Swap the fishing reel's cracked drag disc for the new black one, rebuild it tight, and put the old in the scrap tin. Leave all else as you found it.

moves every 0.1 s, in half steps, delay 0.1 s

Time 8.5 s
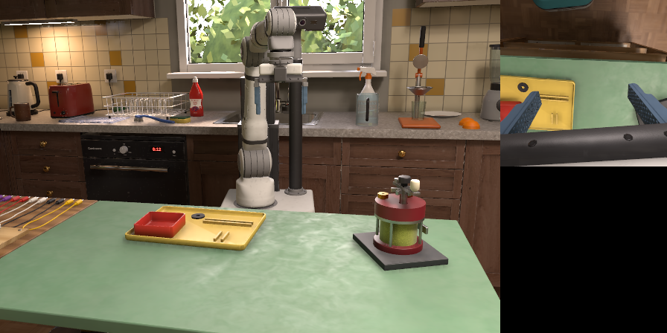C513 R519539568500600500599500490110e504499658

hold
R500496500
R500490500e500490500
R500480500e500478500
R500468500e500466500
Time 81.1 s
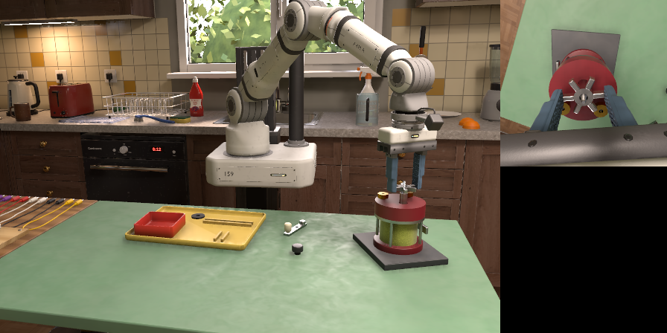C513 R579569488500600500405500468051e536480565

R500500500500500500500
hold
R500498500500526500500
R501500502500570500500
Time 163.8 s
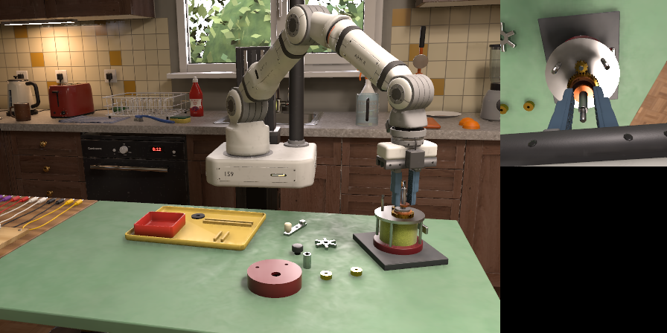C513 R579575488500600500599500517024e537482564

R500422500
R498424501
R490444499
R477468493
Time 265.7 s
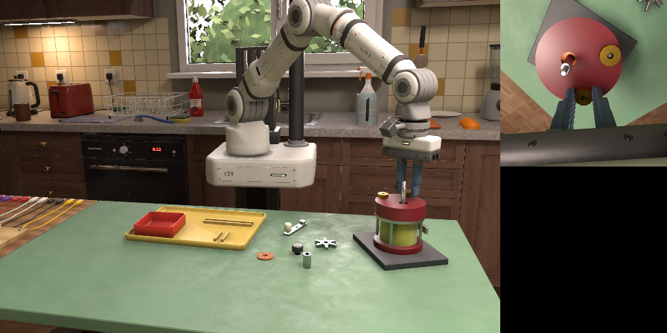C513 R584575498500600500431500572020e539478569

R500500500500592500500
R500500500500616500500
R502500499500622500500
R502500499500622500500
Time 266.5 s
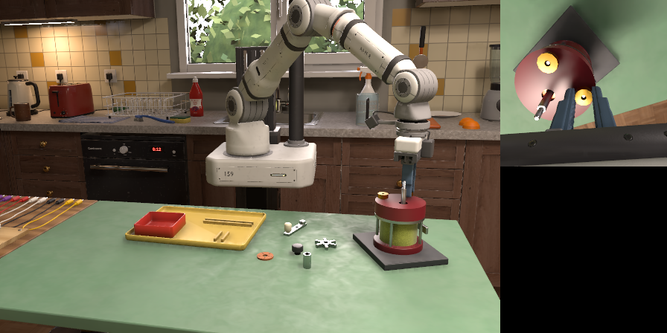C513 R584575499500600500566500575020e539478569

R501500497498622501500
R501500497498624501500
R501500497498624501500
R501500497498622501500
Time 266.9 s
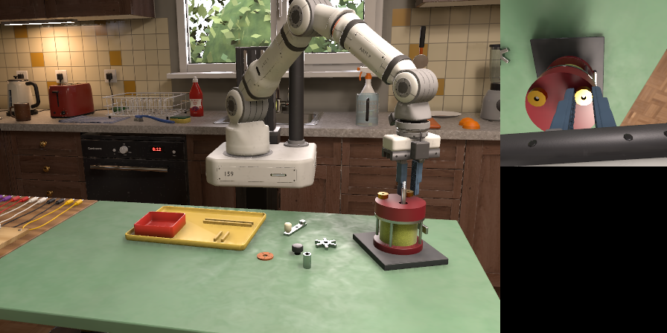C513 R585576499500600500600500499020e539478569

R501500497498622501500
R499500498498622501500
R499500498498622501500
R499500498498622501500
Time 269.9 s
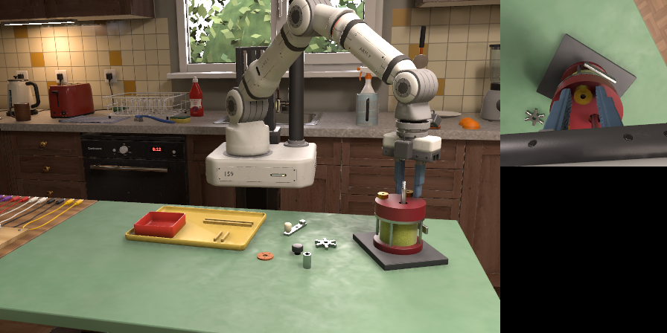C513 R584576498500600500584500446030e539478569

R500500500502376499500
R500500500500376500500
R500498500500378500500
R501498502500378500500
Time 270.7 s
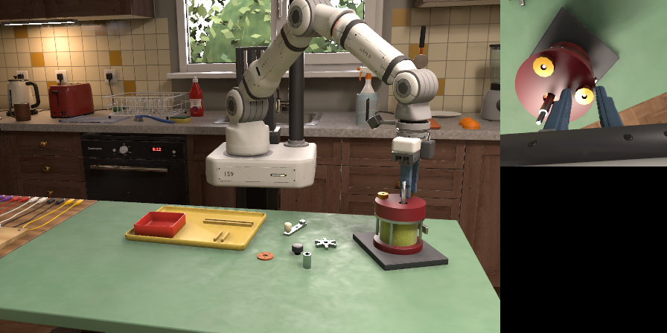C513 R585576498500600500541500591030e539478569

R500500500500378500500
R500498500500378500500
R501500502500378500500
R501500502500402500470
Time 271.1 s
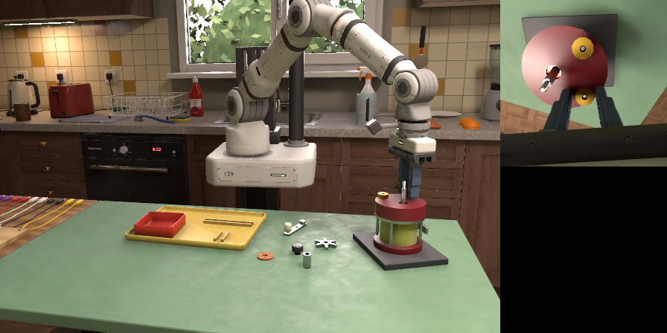C513 R584576498500600500458500591030e539478569

R500500500500448500500
hold
hold
hold
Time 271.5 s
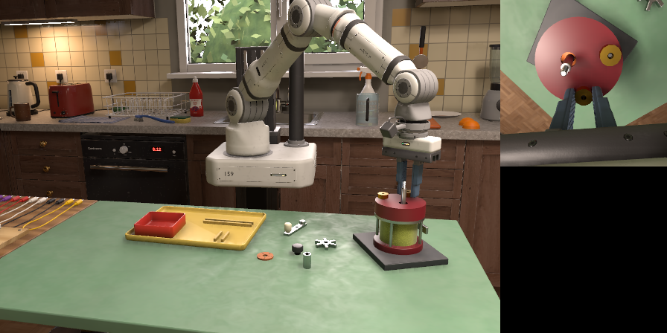C513 R584576498500600500430500572021e539478569

hold
R500498500500526500500
R500498500500572500500
R500498500500610500500
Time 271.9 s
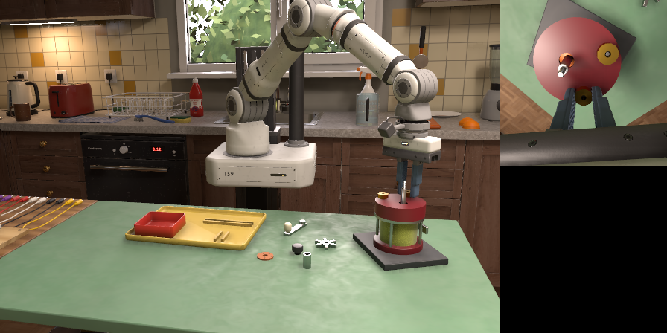C513 R584576498500600500447500585020e539478569

R500498500500624500500
R502498499498626501500
R502498499498626501500
R502498499498626501500
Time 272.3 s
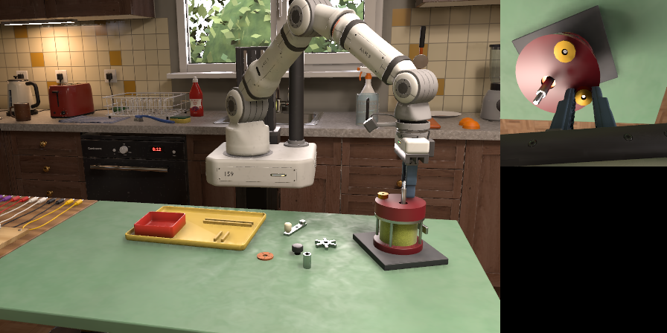C513 R584576498500600500531500595020e539478569

R501498497500626500500
R501498497498626501500
R501498497498626501500
R501498497498626501500
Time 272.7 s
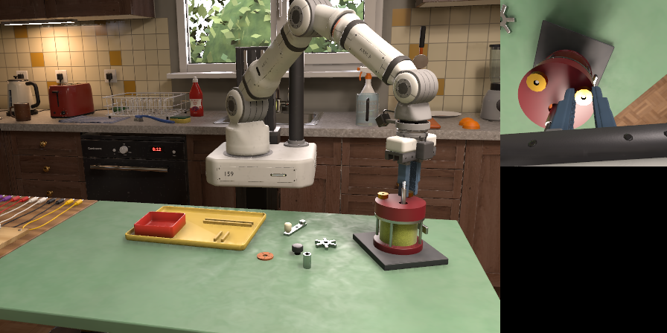C513 R584576498500600500593500536020e539478569

R501498497498626501500
R501498497498626501500
R499498498498626501500
R499498498498626501500
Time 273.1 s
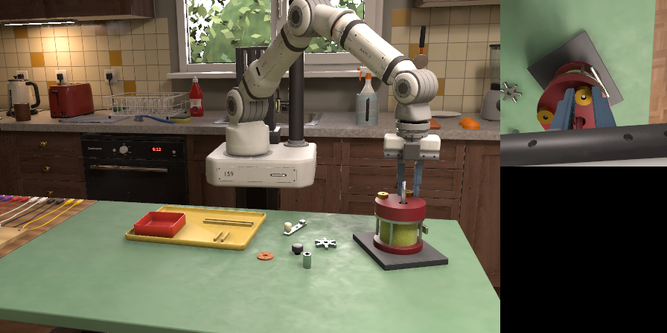C513 R585576498500600501587500451020e539478569

R499498498498626501500
R499498498498626501500
R499498498498626501500
R499498498499626503500
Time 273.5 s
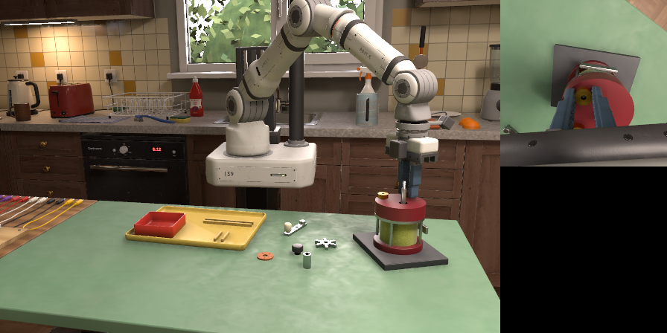C513 R585576498500600500518500402020e539478569

R499498498498626501500
R499498498498600501500
R499498498500556500500
hold
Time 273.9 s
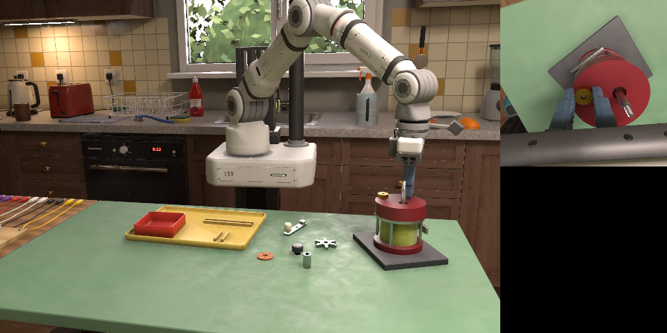C513 R584576498500600500455500411022e539478569

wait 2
R499500498500502500510
R499500498498502501508
hold
R500500500500500500500
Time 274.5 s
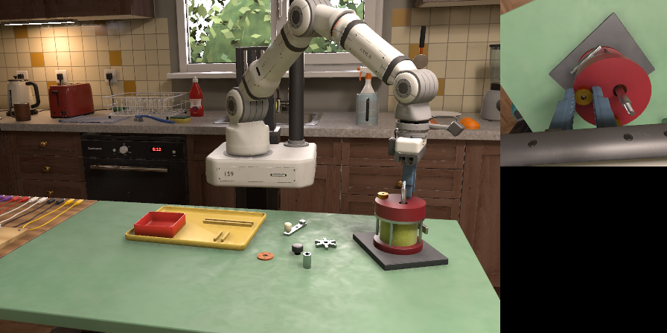C513 R584576498500600500453500412029e539478569

hold
hold
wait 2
R500488500
R500470500500496500500
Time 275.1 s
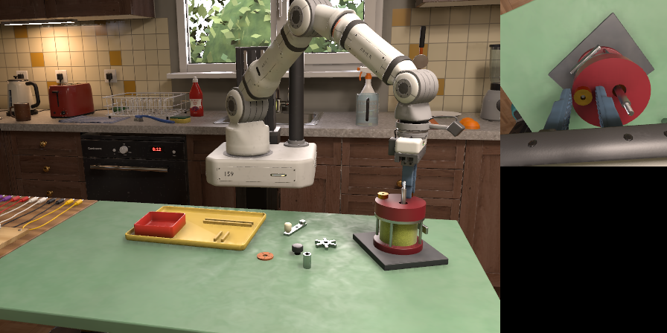C513 R584575498500600500453500412030e539478569

R493434497500480500500
R484408494500462500500
R467408486499454498500
R451432479500456500497
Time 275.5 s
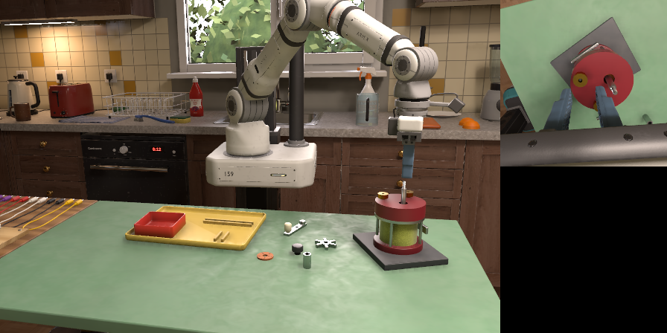C513 R581560497500600500473500404030e535472572

R430472469500456500500
R414504462500454500500
R403534460500448500500
R400552459501444502500
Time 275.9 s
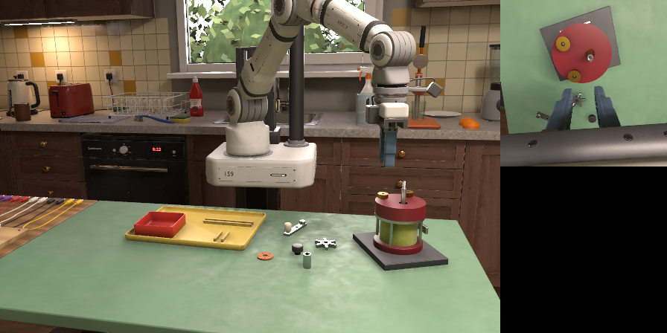C513 R565558490500600500506499400027e527470570

R403570460501442502500
R408576459500442500500
R410580463500442500500
R414582465500442500500
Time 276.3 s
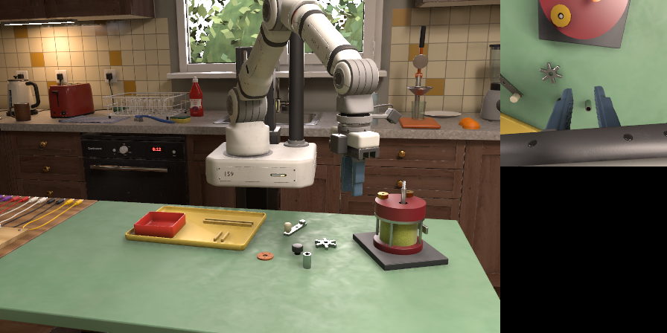C513 R546573482500600500545500411027e520476562

R416586466500444500500
R422586467500446500500
R435574473500452500500
R451556479500464500500
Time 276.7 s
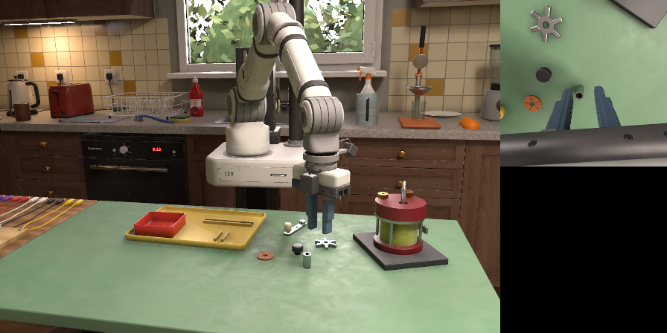C513 R530591475500600501574500433027e514484553

R472528489498480501500
R491510496
hold
R501498502500500500500
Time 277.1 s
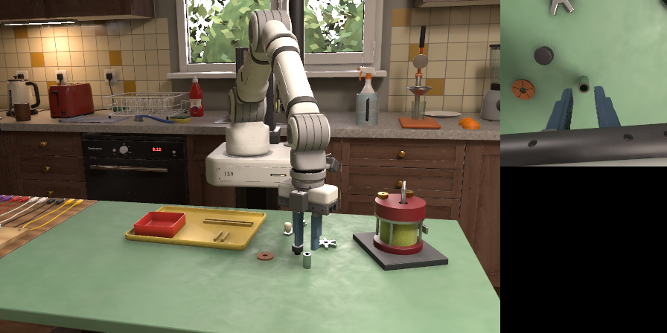C513 R527594474500600500580500440027e512487551

hold
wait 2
R500500500
R500512500
R500532500
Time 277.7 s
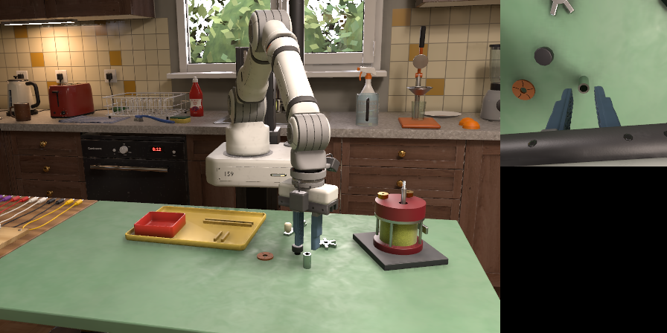C513 R526594474500600500580500440027e512487551

R500540500
R500532500
R500514500
hold
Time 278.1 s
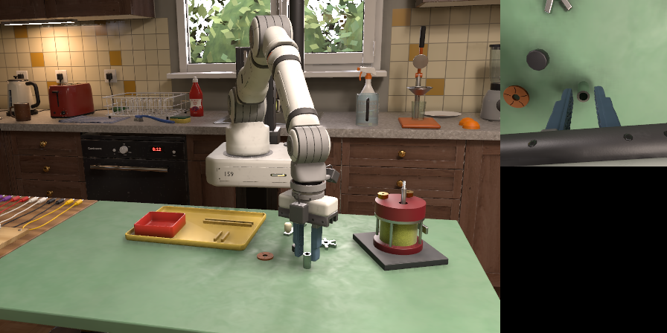C513 R527601474500600500580500440027e513490549

hold
R500500500500500500473
hold
hold
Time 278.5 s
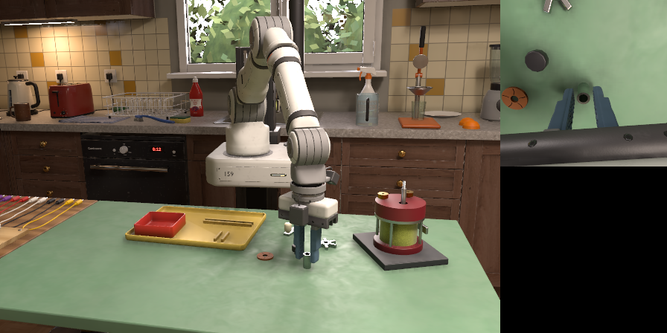C513 R527601474500600500580500440015e513490549

hold
hold
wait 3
R501486502
R501468502500496500500
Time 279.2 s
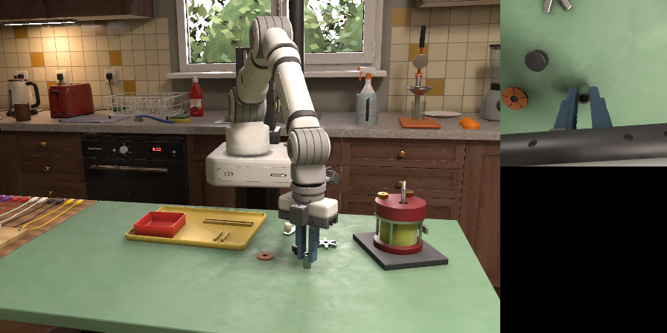C513 R527601474500600500580500440015e513490549

R507434503500482500500
R515406505500464500500
R531392508500452500500
R549392514500448500500
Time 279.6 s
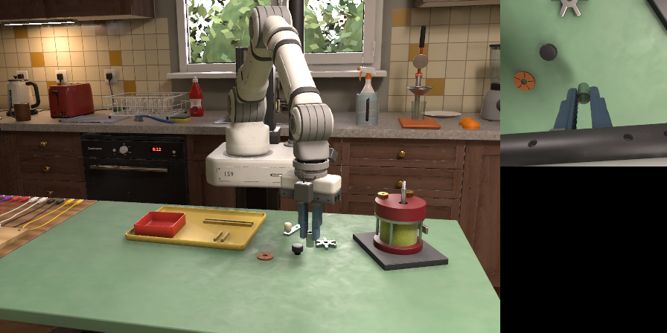C513 R529587474500600500589500454015e513484553

R566402517502448499500
R578412521502448499500
R590426526500448500500
R598436527500448500500
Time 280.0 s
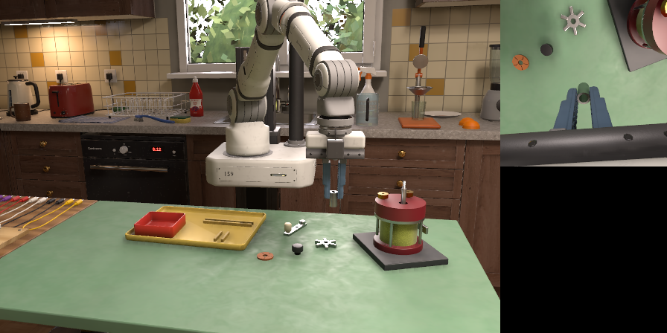C513 R545566479500600500600500494015e519475562

R604446529500448500500
R607456529500450500500
R609470530500450500500
R607484529502452499500
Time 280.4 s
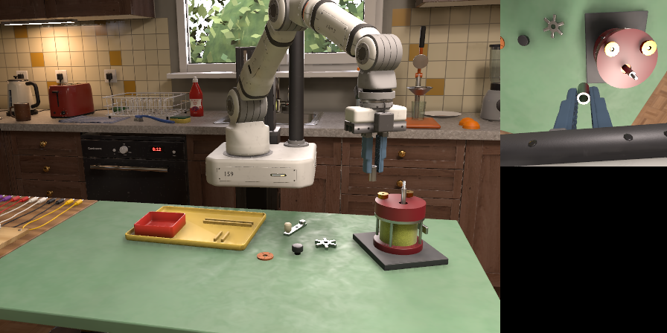C513 R566557485500600499595500530015e529474566

R582502524502462499500
R552514514500474500500
R523512507500486500500
R508504502
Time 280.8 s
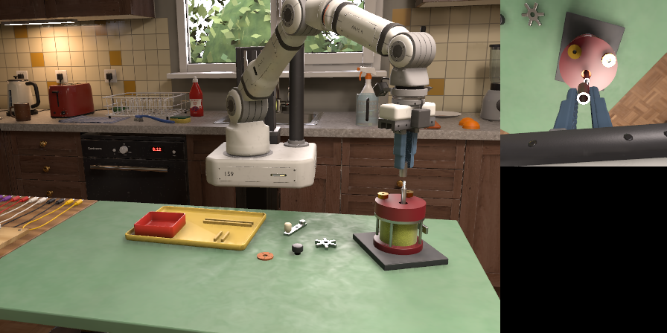C513 R579558488499600500587500549015e535477567

hold
hold
hold
R499520503
R499536503
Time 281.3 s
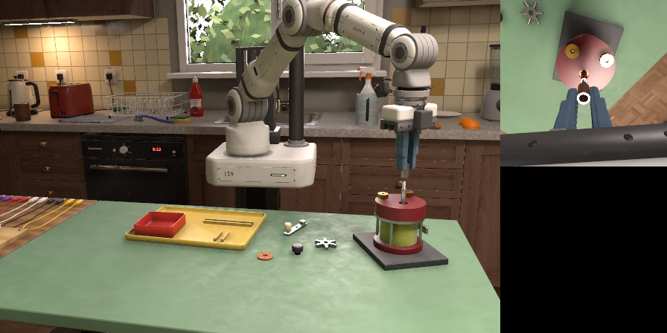C513 R579559488500600500587500549015e535478566

R499538503
R500524500
hold
hold
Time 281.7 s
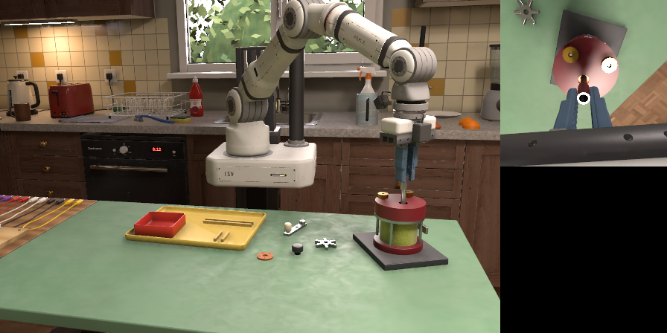C513 R579565488500600500587500549015e536479566

R500500500
hold
R500502500
R501514502
R501528502
R500538500
